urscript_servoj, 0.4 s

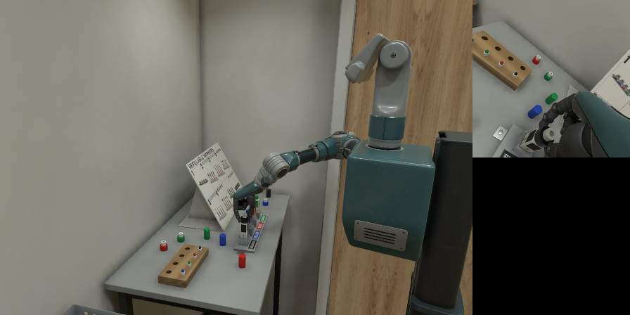R joints 78 64 -90 126 48 -61 58, 485 -149 111, 0 0 -100, 97 25 0, 4, tips 5 32 125, 29 58 126, 7 45 70, -10 42 62, -21 41 56. Torso joints 678. Base. Camera 1 799 617, 46 -85 -26, -88 -48 1
servoj([1.3625, 1.1160, -1.5763, 2.2064, 0.8449, -1.0727, 1.0110])
rq_move(244)
set_thumb([0.005, 0.032, 0.125])
set_index([0.029, 0.058, 0.126])
set_middle([0.007, 0.045, 0.070])
set_ring([-0.010, 0.042, 0.062])
set_little([-0.021, 0.041, 0.056])
set_torso([0.678])
set_base([0.000, 0.000, 0.0000])

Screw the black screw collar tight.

servoj([1.3620, 1.1159, -1.5772, 2.2079, 0.8446, -1.0743, 1.0115])
rq_move(255)
set_thumb([0.020, 0.045, 0.120])
set_index([0.020, 0.045, 0.119])
set_middle([0.007, 0.045, 0.069])
set_ring([-0.010, 0.042, 0.061])
set_little([-0.021, 0.041, 0.055])
set_base([0.000, 0.000, 0.0001])
